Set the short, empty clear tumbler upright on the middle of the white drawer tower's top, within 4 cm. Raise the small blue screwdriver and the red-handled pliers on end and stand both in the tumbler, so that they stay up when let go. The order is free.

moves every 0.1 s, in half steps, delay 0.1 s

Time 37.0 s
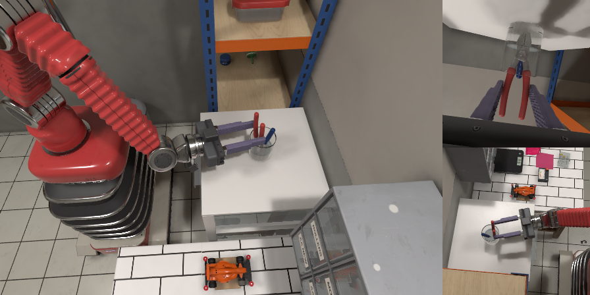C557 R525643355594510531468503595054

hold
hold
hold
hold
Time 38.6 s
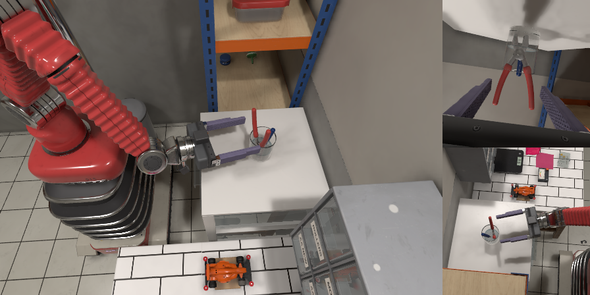C557 R516642352595510531469503595109

R422464473
R427448476
R438440481
R458450487
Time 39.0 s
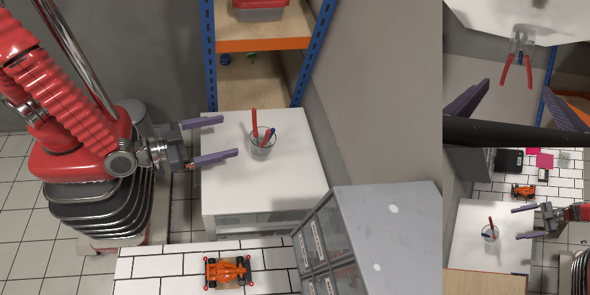C557 R500632347595510531469503595110

R477466492
R491482496
hold
hold
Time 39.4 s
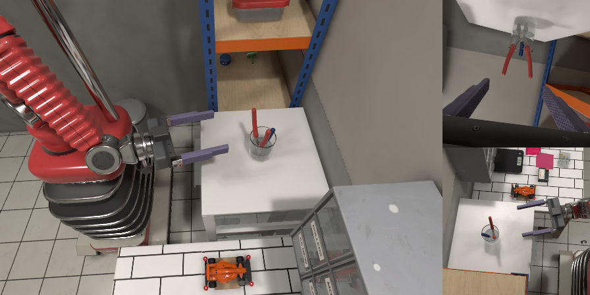C557 R497628346594510531468503595110

hold
hold
hold
hold
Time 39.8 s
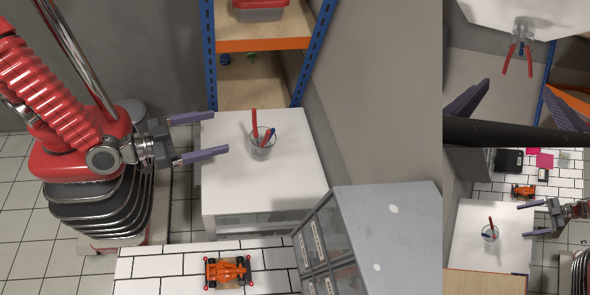C557 R497628346594510531468503595110

hold
hold
hold
hold
